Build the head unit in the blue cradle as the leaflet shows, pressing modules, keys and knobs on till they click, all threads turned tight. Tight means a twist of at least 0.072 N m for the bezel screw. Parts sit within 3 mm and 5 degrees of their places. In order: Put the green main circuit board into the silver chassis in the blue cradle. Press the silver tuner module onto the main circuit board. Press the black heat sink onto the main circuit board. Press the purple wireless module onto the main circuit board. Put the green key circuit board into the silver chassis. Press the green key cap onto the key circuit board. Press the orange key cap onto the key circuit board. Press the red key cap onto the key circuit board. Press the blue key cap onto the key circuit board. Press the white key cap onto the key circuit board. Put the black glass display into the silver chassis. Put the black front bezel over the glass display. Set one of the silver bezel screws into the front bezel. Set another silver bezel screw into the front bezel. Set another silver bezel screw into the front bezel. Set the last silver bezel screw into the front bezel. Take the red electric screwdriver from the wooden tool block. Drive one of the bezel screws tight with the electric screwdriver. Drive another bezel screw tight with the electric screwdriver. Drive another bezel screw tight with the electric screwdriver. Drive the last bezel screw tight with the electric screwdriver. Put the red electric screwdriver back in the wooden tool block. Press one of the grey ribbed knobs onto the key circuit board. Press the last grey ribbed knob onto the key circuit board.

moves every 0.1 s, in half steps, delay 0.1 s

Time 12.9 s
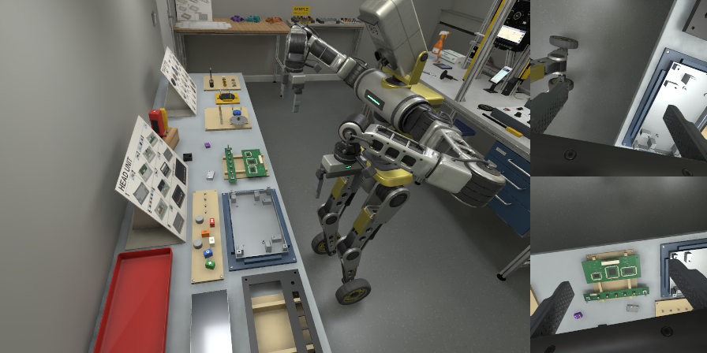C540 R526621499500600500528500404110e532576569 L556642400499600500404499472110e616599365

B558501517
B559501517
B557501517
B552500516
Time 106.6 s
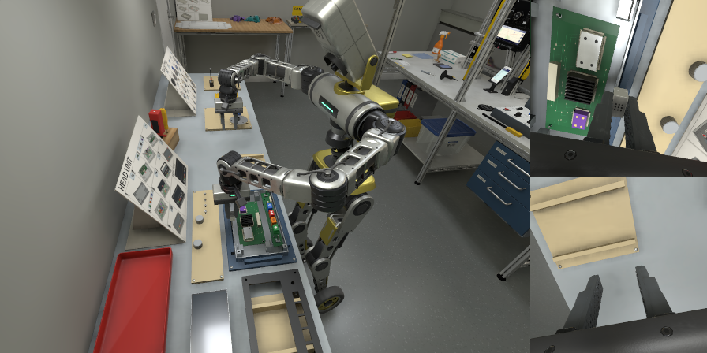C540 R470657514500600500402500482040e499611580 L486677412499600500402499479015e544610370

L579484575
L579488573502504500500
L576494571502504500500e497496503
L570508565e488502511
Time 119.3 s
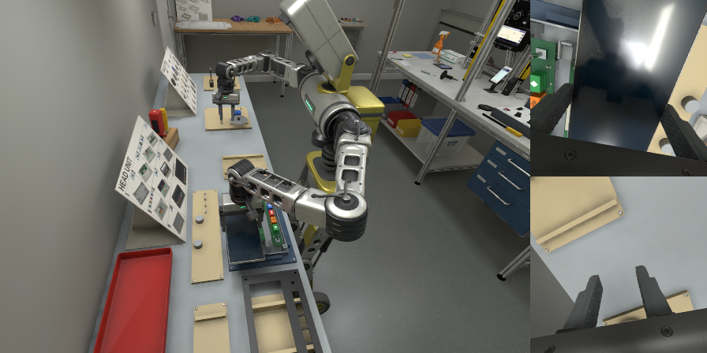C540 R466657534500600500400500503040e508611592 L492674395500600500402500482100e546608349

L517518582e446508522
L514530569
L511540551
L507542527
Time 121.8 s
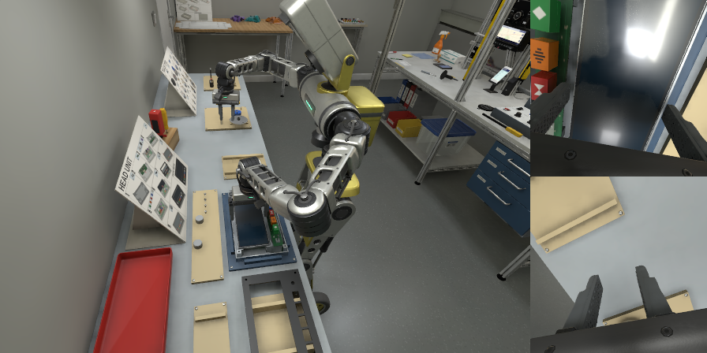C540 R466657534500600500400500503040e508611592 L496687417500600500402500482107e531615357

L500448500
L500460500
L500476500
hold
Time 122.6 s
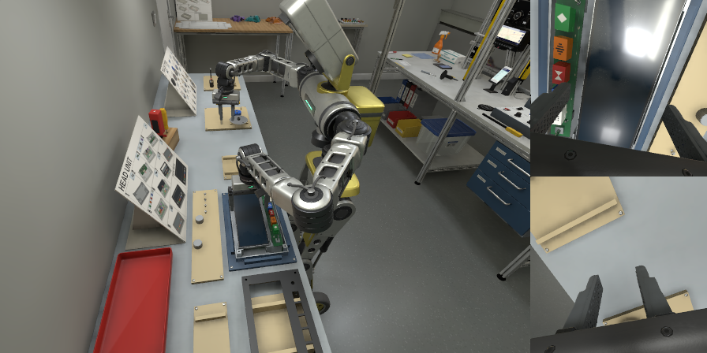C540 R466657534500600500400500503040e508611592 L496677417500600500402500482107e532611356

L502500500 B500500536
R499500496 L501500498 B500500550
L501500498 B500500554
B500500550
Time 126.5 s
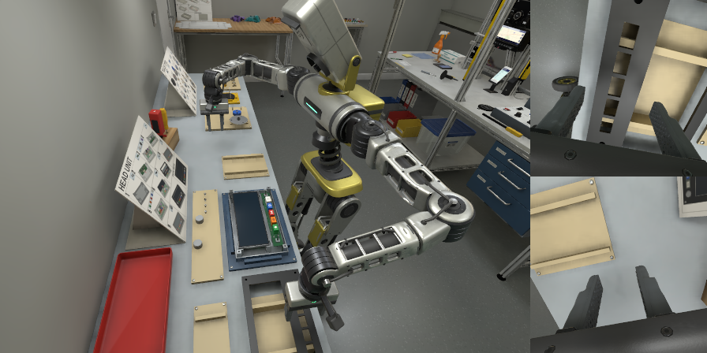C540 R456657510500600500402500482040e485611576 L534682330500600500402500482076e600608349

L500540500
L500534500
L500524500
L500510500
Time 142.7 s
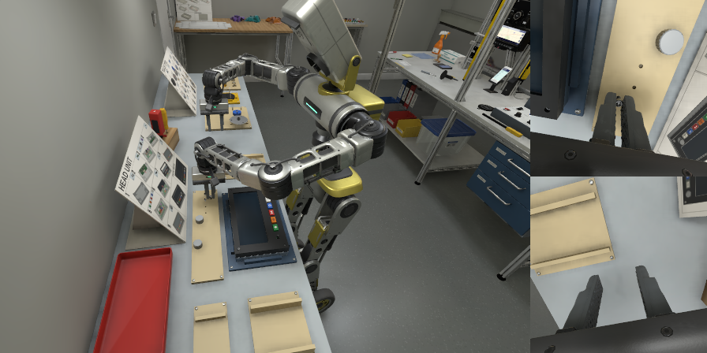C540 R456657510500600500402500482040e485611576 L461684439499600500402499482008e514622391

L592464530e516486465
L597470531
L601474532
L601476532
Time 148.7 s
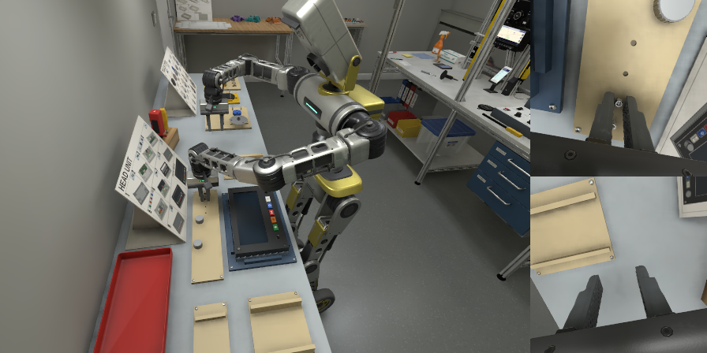C540 R456657510500600500402500482040e485611576 L453696444500600500402500483008e511627404

hold
L502488500
L504470501
L522454505
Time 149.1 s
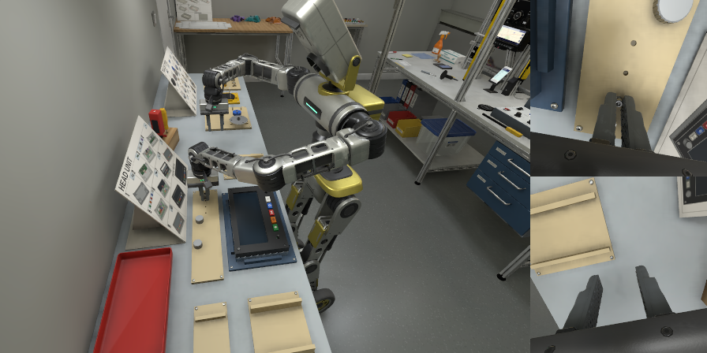C540 R456657510500600500402500482040e485611576 L453694444500600500402500483008e510626403

L548444508e505468455
L569442513e511470448
L582446514e514478451
L578458513
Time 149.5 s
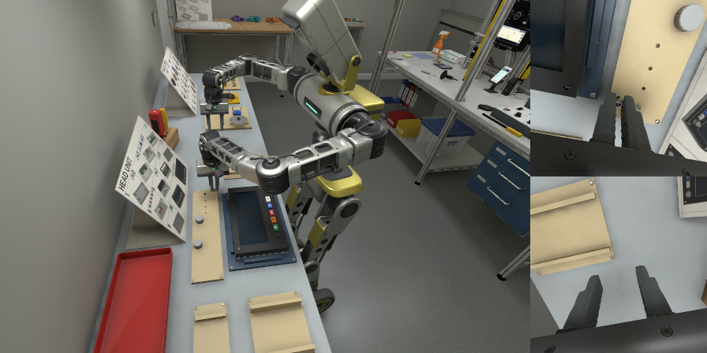C540 R456657510500600500402500482040e485611576 L464682447499600500402499483008e512620394

L565476512
L546496509
L522516505
L507524502
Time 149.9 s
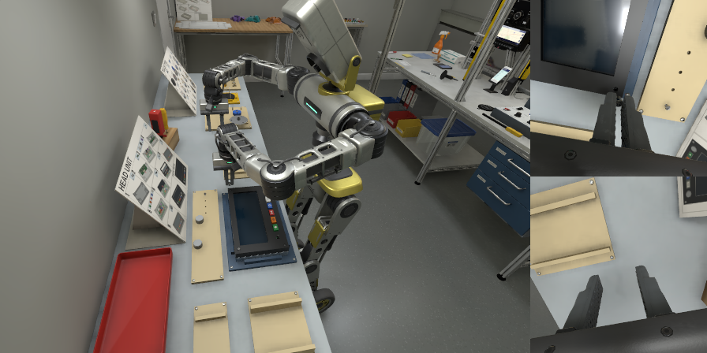C540 R456657510500600500402500482040e485611576 L477678449500600500402500483008e515619387

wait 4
L500500500
hold
hold
L500510498
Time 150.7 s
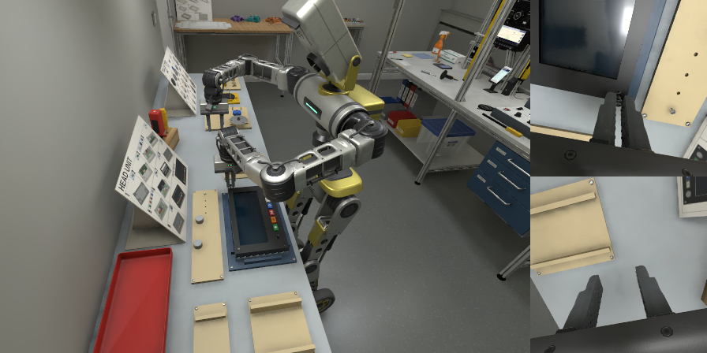C540 R456657510500600500402500482040e485611576 L477681449500600500402500483008e515620388

L500520498
L500522500
L500518500
hold
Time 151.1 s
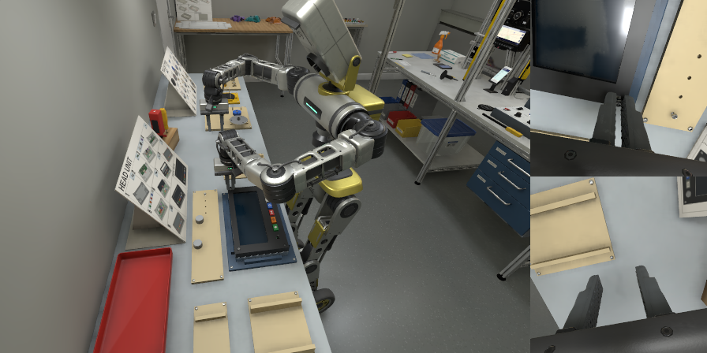C540 R456657510500600500402500482040e485611576 L477684449500600500402500483008e515622388

L500502500
hold
hold
L500502500500498500513
hold
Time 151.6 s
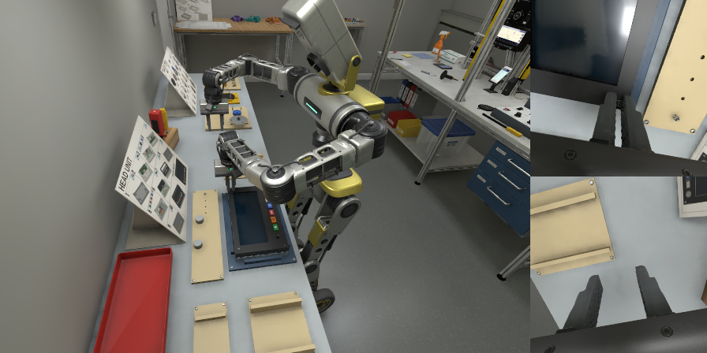C540 R456657510500600500402500482040e485611576 L477685449500600500402500482008e515623388

hold
hold
L496490501
L490474502
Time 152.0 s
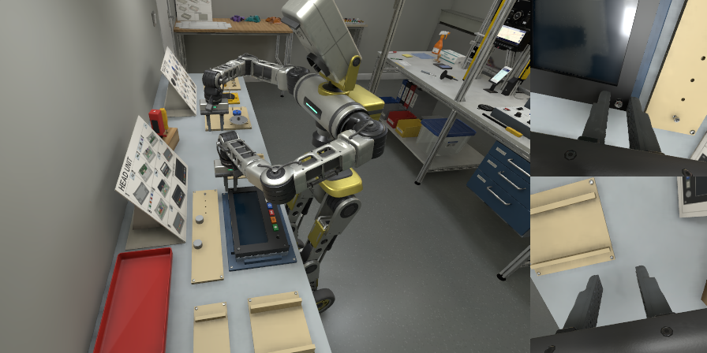C540 R456657510500600500402500482040e485611576 L477685449500600500402500482021e515623388

L468470504
L438484508
L414500510
L402514513
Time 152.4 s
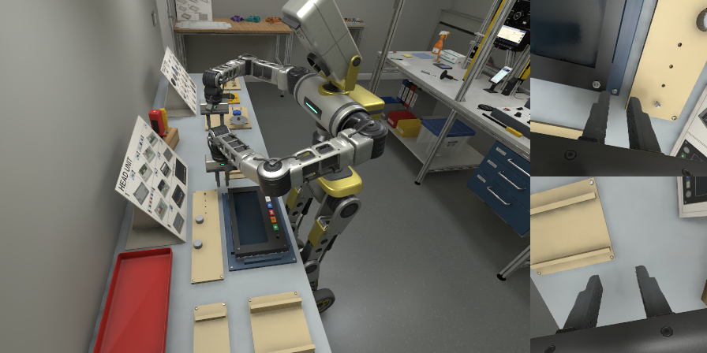C540 R456657510500600500402500482040e485611576 L467681450500600500402500482021e513620392

L416524511
L444530506
L470526504
L490514501
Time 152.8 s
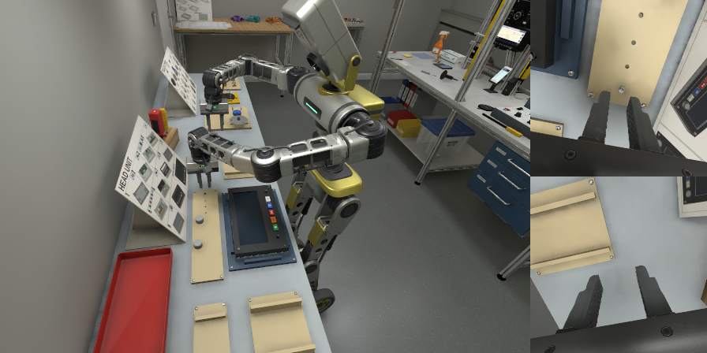C540 R456657510500600500402500482040e485611576 L452686452501600500402501482021e508622407

hold
hold
hold
L498516500
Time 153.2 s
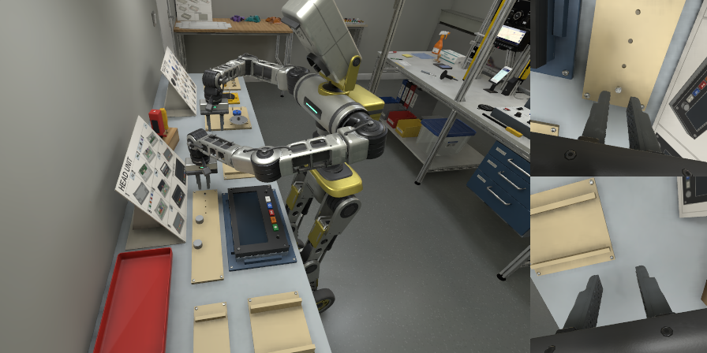C540 R456657510500600500402500482040e485611576 L451687452500600500402500482021e508623409

L499532502e501508510
L500542502
L502540500
L502526500
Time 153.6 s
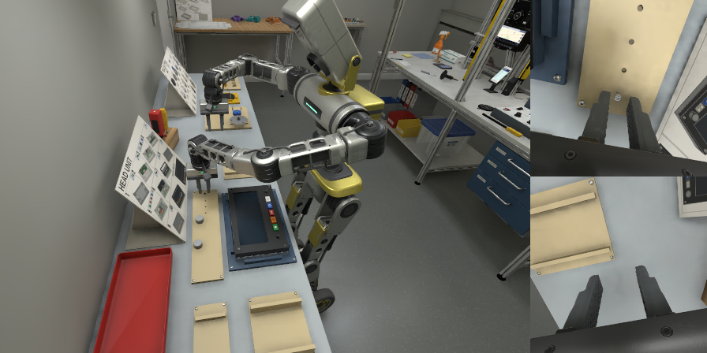C540 R456657510500600500402500482040e485611576 L451694452500600500402500482021e509625411

hold
hold
hold
hold
L500500500500500500479
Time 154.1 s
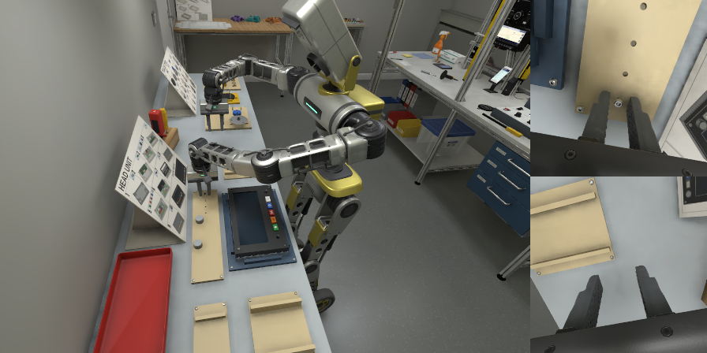C540 R456657510500600500402500482040e485611576 L451696452500600500402500482021e509626411

hold
hold
hold
L500488500
L502468500
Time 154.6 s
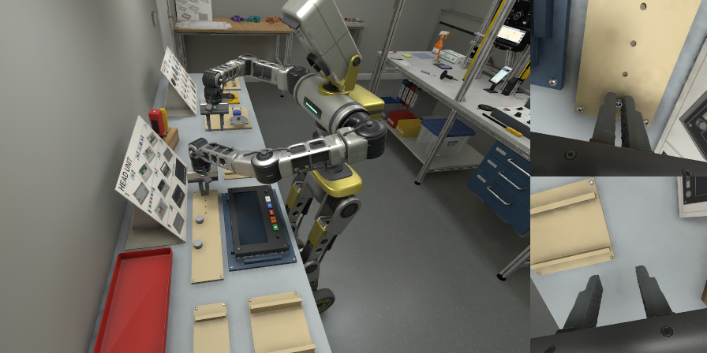C540 R456657510500600500402500482040e485611576 L451696452500600500402500482008e509626411

L514450488
L534442471
L549446457
L559456448
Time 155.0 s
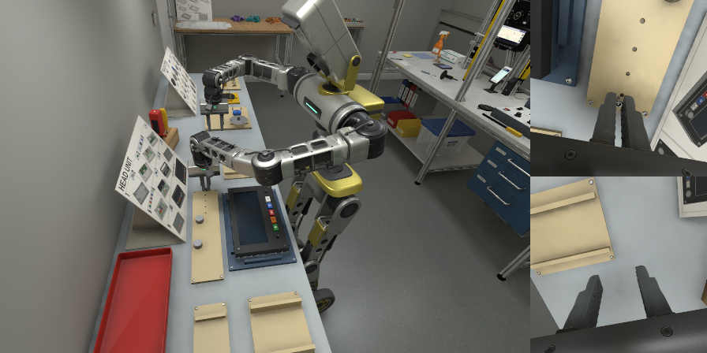C540 R456657510500600500402500482040e485611576 L456685448499600500402499482008e511621398

L568466441e533476411
L571472438e543478410
L574476435
L576480435
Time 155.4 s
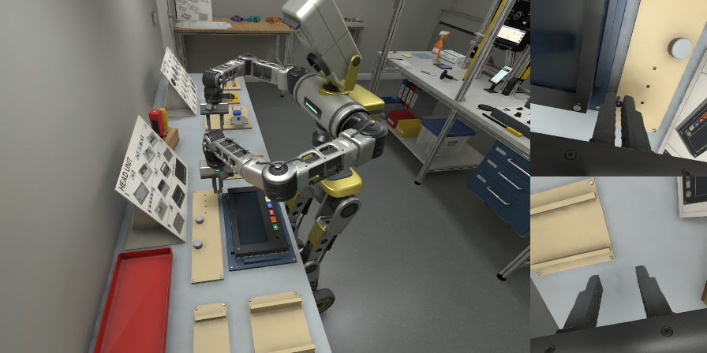C540 R456657510500600500402500482040e485611576 L471678435499600500402499482008e520617378

L576484433
L576486433
L578486433
L580484432
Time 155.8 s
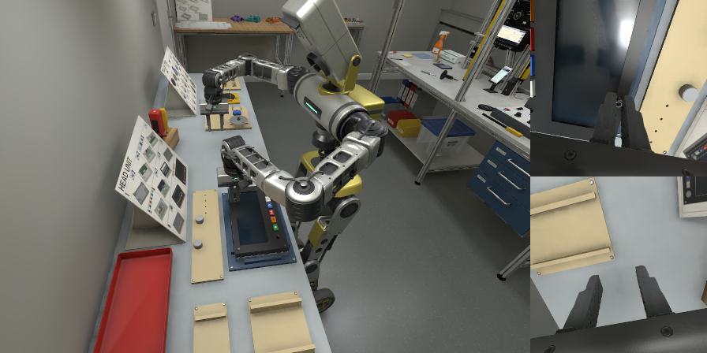C540 R456657510500600500402500482040e485611576 L487674420499600500402499482008e535615362

L578486433
L578488433e594484449
L576492433e598480456
L574494434
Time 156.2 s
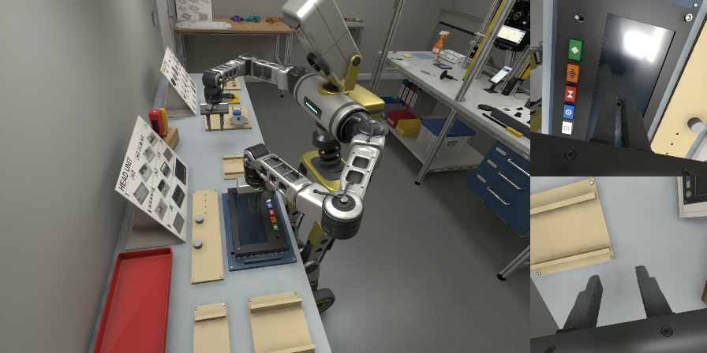C540 R456657510500600500402500482040e485611576 L503671407499600500402499482008e551613353

L572502436500502498500
L569510441
L559520450
L545534459
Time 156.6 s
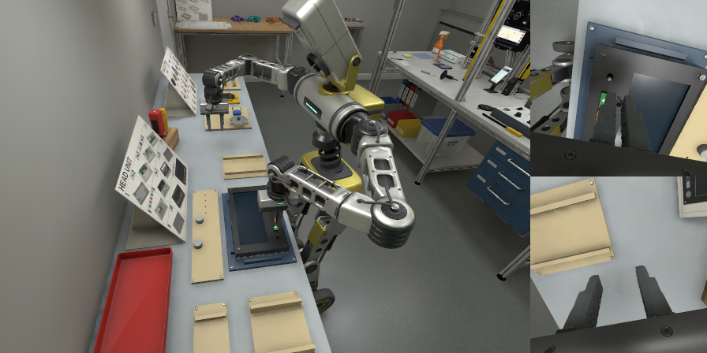C540 R456657510500600500402500482040e485611576 L519671393500600500402500483008e574611347

L530542474
L514540488
L503530497
L500514500
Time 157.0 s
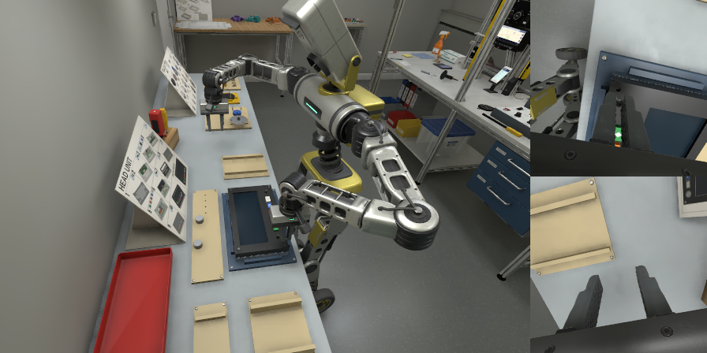C540 R456657510500600500402500482040e485611576 L526680387500600500402500483008e584612347

hold
hold
hold
hold
L500510500
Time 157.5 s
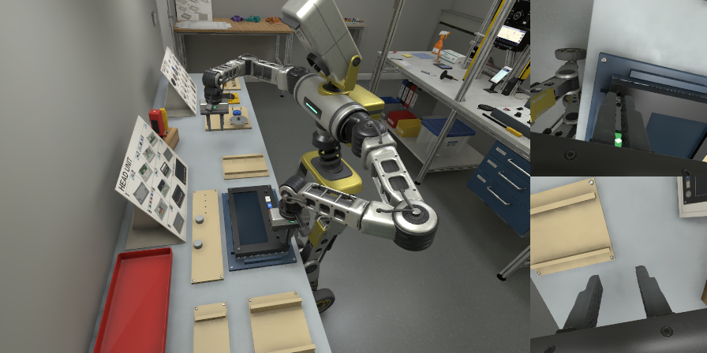C540 R456657510500600500402500482040e485611576 L526681387500600500402500483008e584612347

L500520500
L500520498
L500516498
L500510500
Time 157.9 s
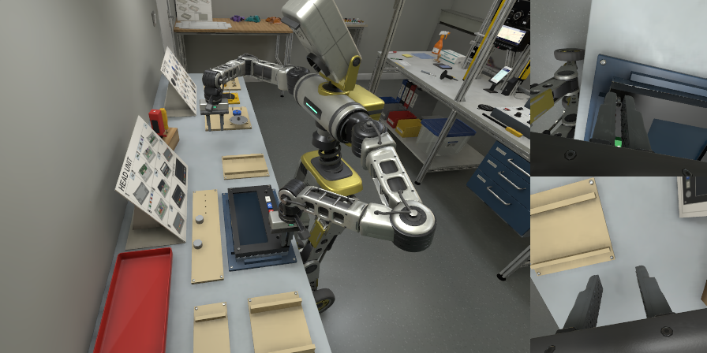C540 R456657510500600500402500482040e485611576 L526685387500600500402500483008e584613347

hold
hold
L498502500500500500513
hold
hold
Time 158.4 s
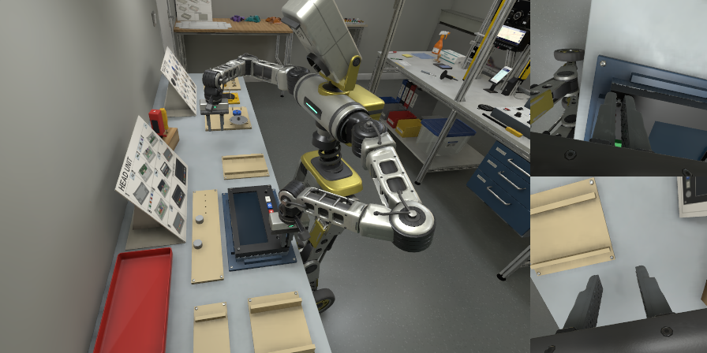C540 R456657510500600500402500482040e485611576 L526685387500600500402500483010e584613347

hold
L498486500
L495464497
L480442485
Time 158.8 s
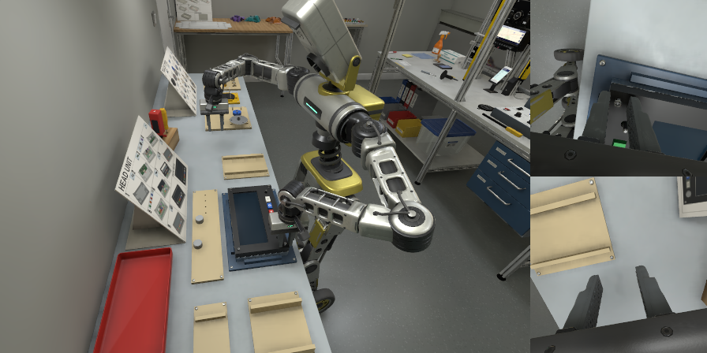C540 R456657510500600500402500482040e485611576 L525685387500600500402500483021e583613347

L461428471
L449420463
L444420461e468476498
L450432465
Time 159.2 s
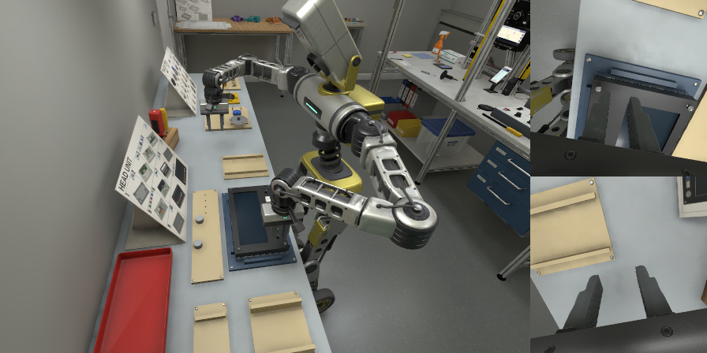C540 R456657510500600500402500482040e485611576 L518669381500600500402500483021e581610347

L462450475
L478470485
L492488494
L500498498
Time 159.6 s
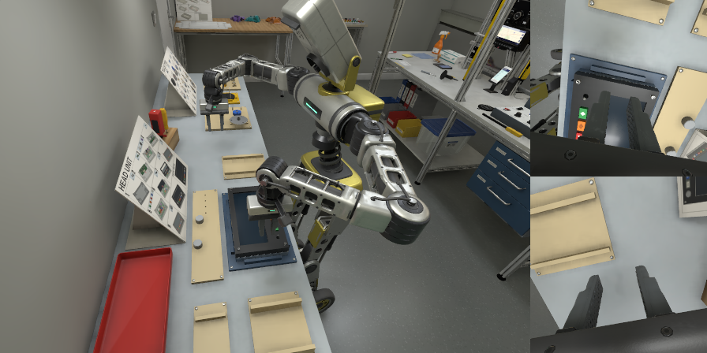C540 R456657510500600500402500482040e485611576 L510658376500600500402500483021e576606347

L500500500
hold
B500500504
B498500515
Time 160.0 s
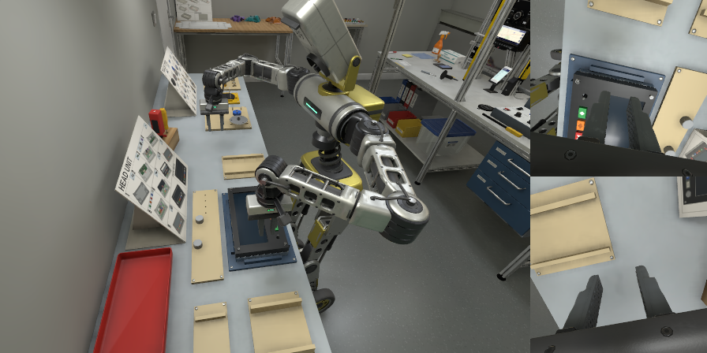C540 R456657510500600500402500482040e485611576 L510657375500600500402500482021e576606347

B496500530
L504500499 B494500545
R501500498 B493500557
L501500498500498500500 B492499565
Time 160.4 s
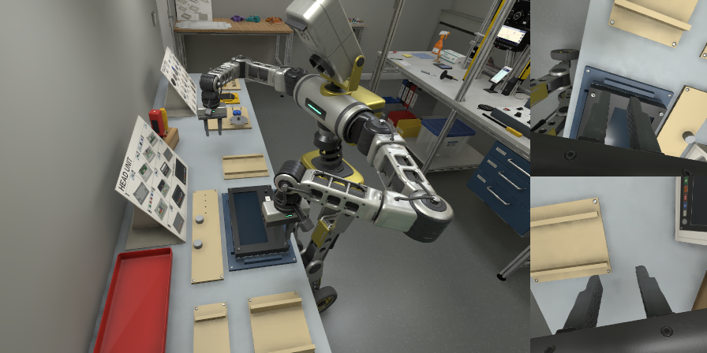C540 R455657498500600500404500472040e479611569 L523657370500600500404500472021e588606348

R500500498 B491499568
B492499567
B493500562
B493500553
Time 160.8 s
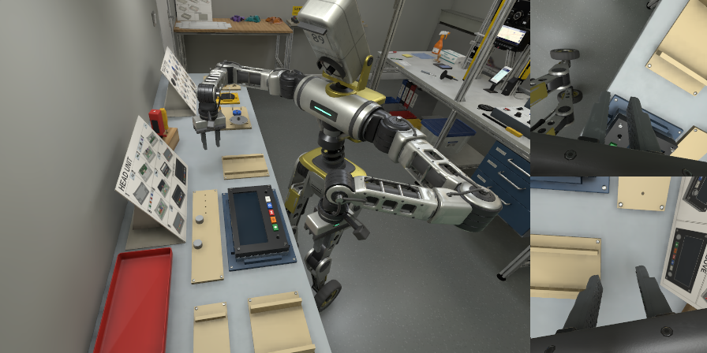C540 R457657475500600500412500452040e465611549 L549657364500600500412500452021e618606356

B495500541
B497500526
R499500502 L496500501 B499500510
R499500502 L496500501500502500500
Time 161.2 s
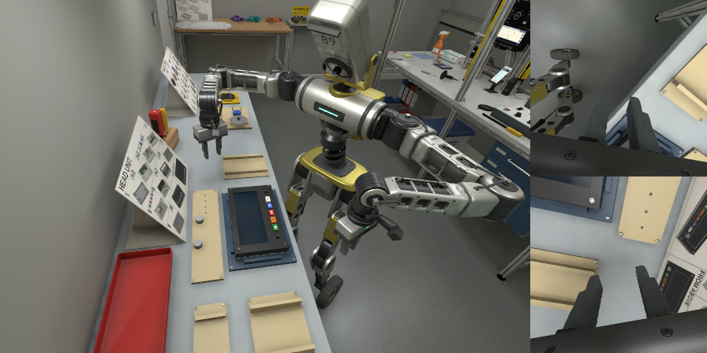C540 R460657464500600500418500443040e459611535 L564657363500600500418500443021e635606364

R499500502 L498500500
L500500500500500500500
hold
hold
hold
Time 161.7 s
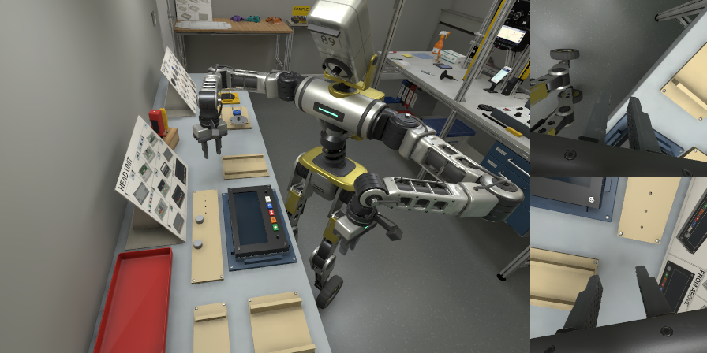C540 R459657464500600500418500443040e459611536 L563657363500600500418500443021e635606364

R493478506500500500525
R483456515
R462448530
R442450546500502500500
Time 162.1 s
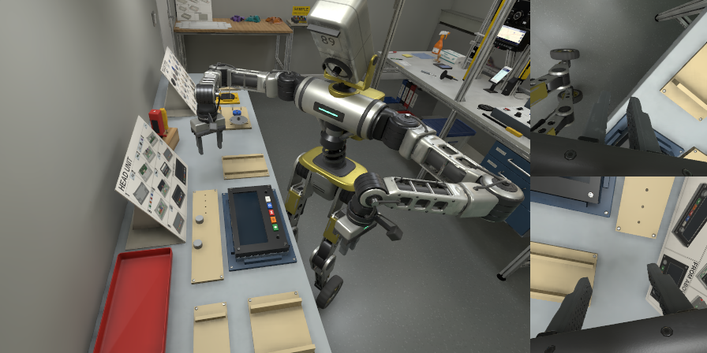C540 R456651467500600500418500443065e459609537 L563657363500600500418500443021e635606364

R433460554500512500500
R430472557500524500500
R425478561500532500500
R420480566500534502500
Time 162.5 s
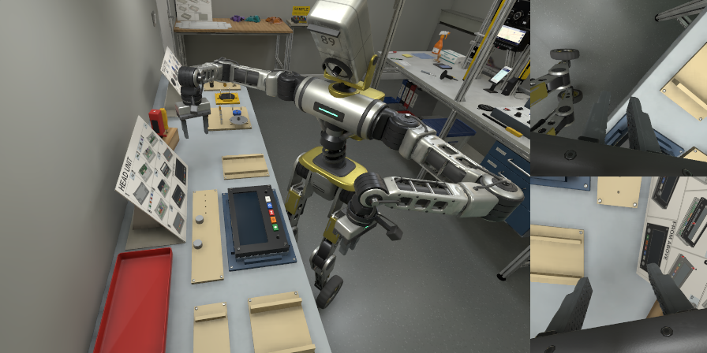C540 R439642480500600500410500457065e463607546 L563657363500600500418500443021e635606364

R417484569500530502500
R417486569500526500500
R414486567500524500500
R414488567500524502500
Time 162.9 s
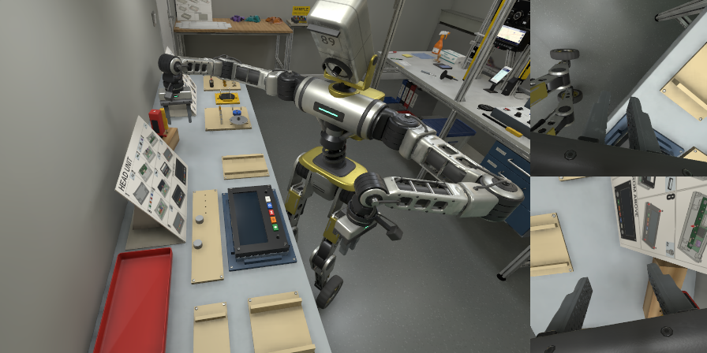C540 R423639494501600499403500475065e464606549 L563657363500600500418500443021e635606364

R415488569500522502500
R413488570500522502500
R414488567500524502500
R421488562502522501500e480480455 Le500500498
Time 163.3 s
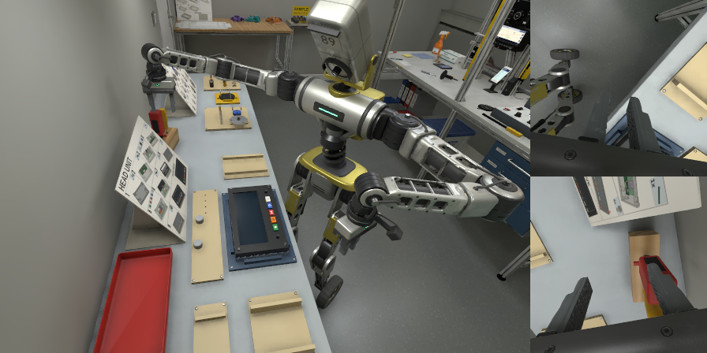C540 R404637510500600499400500493065e463605546 L563657363500600500418500443021e635606364

R436490547503516503500
R457492532501512504500
R477498516
hold
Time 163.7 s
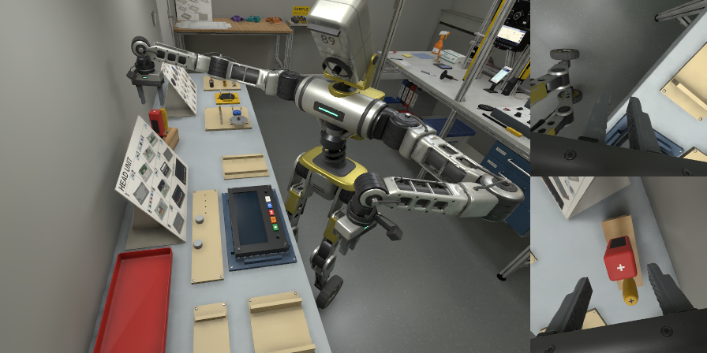C540 R392635519500600499400500505065e459602537 L563657363500600500418500443021e635606364

hold
hold
R500522500
R500548502
